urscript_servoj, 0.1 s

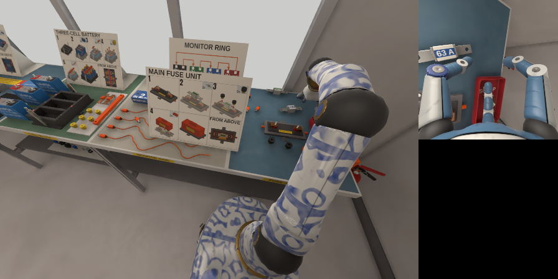R joints 12 30 0 77 -29 43 110, 680 -212 100, 44 -43 -79, -34 -89 29, 62, tips 0 -39 147, 34 19 146, -34 20 147. Torso joints 374. Base. Camera 13 167 541, 60 13 -79, 21 -98 0
servoj([0.2026, 0.5217, 0.0015, 1.3464, -0.5077, 0.7541, 1.9241])
rq_move(143)
set_thumb([0.000, -0.039, 0.147])
set_index([0.034, 0.019, 0.146])
set_middle([-0.034, 0.020, 0.147])
set_torso([0.374])
set_base([0.000, 0.000, 0.0000])

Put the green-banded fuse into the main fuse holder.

servoj([0.2615, 0.6012, 0.1329, 1.2327, -0.4744, 0.7032, 1.7447])
set_index([0.033, 0.020, 0.146])
set_base([0.000, 0.000, 0.0001])
